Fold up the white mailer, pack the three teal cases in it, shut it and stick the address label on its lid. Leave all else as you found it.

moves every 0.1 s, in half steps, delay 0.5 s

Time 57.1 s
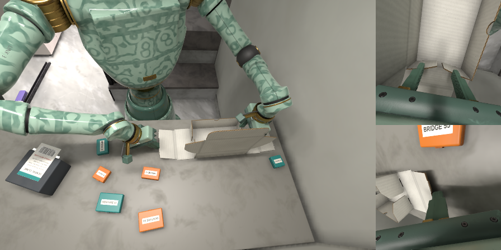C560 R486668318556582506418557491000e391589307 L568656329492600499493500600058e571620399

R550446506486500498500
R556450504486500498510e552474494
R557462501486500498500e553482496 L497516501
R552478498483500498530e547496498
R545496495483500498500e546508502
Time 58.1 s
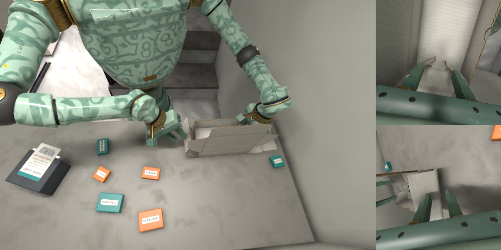C560 R508652320559580489420556479030e410585304 L568656330492600499492501600058e571621400

R531510495477506516500
R522512495477510520500
R513508495484508515500
hold
hold
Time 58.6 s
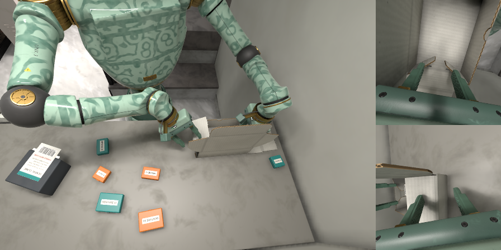C560 R518653318559577475420552470053e422588306 L568656330492600499492501600058e571621399

R499504497499500502492
hold
hold
hold
hold
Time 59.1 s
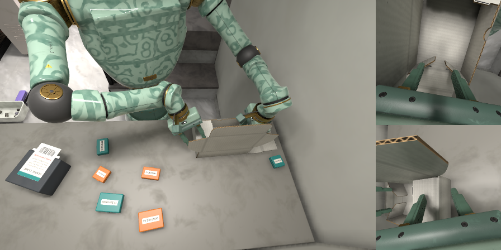C560 R521654318551578464414541469053e431587309 L568656330492600499492500600058e571621399

hold
R510508498498502504500
R521514499495504506500
R523516498487508514500e554496521
R517518497482512520500e568492530
R509520495480516524500 L502514501
R500524496479518525496 L504514502
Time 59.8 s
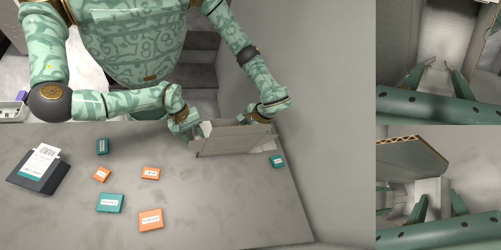C560 R522654318550578463414540469045e432588309 L568656330492600499492500600058e571621399

R495528496481520526500 L505514503
R497530496482520524496 L508514502
R497528496487520523500e545530544 L508514502
R496526498492518521492e531540537 L510514503
R492520498496510513500e512530521 L510514503
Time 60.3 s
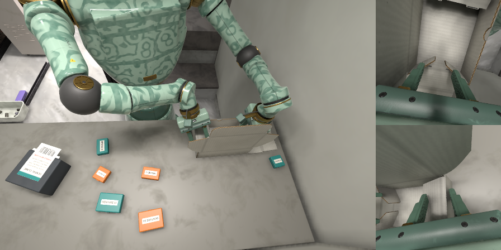C560 R525659318531578446405521475041e448588317 L568656329491600499493501600058e571621399

R490512497499504506489 L510514503
R490504497500500500500
R489504495502500501490
R491502496501502503490
R497500496501502503493
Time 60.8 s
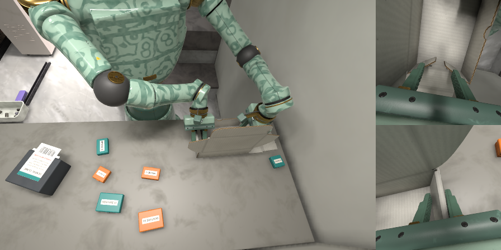C560 R524666317507575435401500489029e459595327 L569656330491600499493501600057e571620400

R502498496501502503494
R505498498501502503495
hold
hold
R501510498500500500509
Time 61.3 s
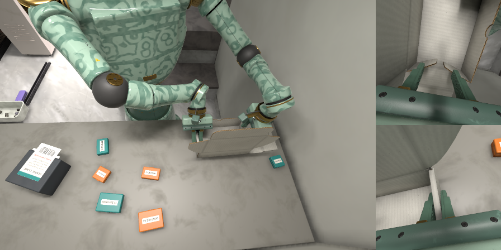C560 R522665317508575434401501489009e457595326 L570656330491600499493501600058e571620400

R499522497
R499532497502502501500e496530505
R497540496e492544507
R497538496e494538508
R497534492492502498504
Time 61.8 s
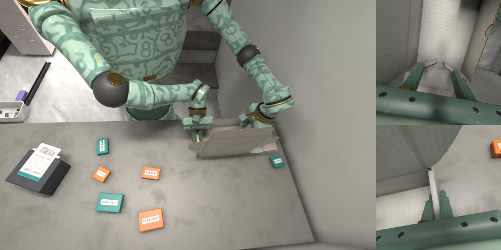C560 R522665317508575434401500489009e457595326 L570656330491600499493501600058e571620400

R504500497499500502500 L504502497500500500500
hold
R504502495498500499500
L499504502
R498502499
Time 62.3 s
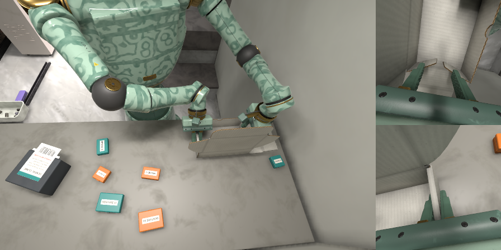C560 R522667318507578438401501489010e455599326 L570656330492600499493501600057e571620400

hold
R496506498494502499508
R495514497489502499500
R493522497487502500500
R491526496487502500500
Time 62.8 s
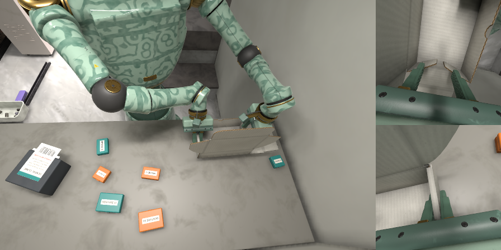C560 R523667317507579439401500488009e455599325 L571656329492600498493501600058e572620400

R493528497487502500504
hold
R495528496488502501490
R501500498500500500500 L501502498
hold
hold
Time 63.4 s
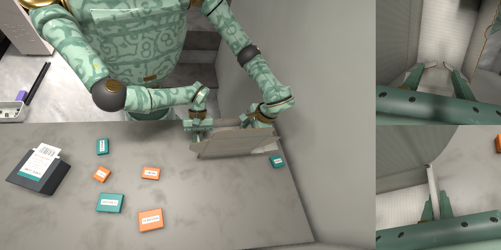C560 R523667317508578438401501489009e455599325 L570656329492600498493501600058e572620400

hold
hold
R499498502493500501509 L507470517
R499494502488502501504 L513442533500498500493
R502496501489502499500 L513450533501482498500
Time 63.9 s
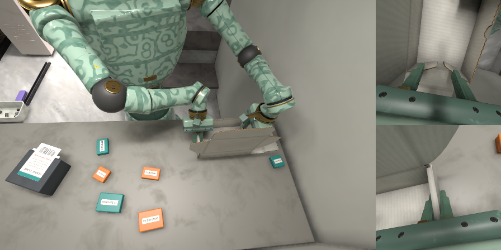C560 R523667317508579439401501488009e455599325 L571656329492600499493501600058e572620399

R504500500 L507478523503464499493
L502496514504452497500
R500504500 L502500510504448497494
R484502497 L501502507504446497500e505492507
R465502494 L502502505504444497493
R445502489 L500504504504444495500
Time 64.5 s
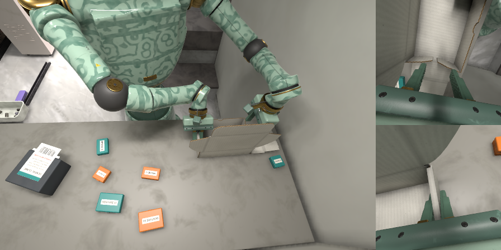C560 R523666317507576435401500489009e456599326 L573647335493600498484501599044e579614405

R428504488 L499504502504446495493
R414504485 L496504498504446497500
R403504485 L497508496503444499492
R398502482e431484458 L493514492500444500500e496504494
R400502483496500503500e429488464 L490520489500446500493e492512489
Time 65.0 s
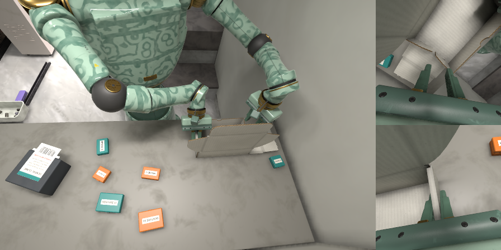C560 R519666317507576435401501490009e452598322 L573648337498600498438500579031e581611407

R408504485e422510474 L486526482499446502500
R422504487e417532484 L483528476499444502492
R439504488e427540494 L482532473500444500500
R453508491e443536499 L482532473500448500500
R472508493e468524502 L488522483500468500500
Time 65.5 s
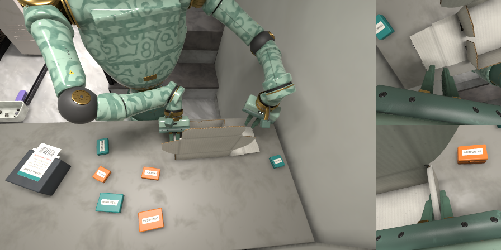C560 R495666314508576436401501489009e433595311 L572650336500600500408500538008e581610405

hold
hold
hold
hold
hold
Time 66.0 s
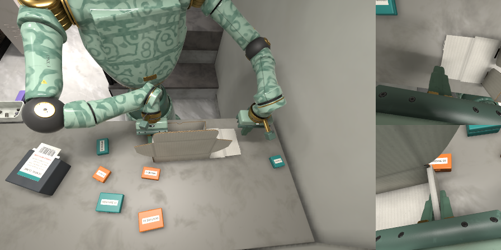C560 R479667311507577437401501490009e416602309 L568658330500600500400500490000e577613400

L498498499
L496498498
hold
L498498499
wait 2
L507528495500502500500
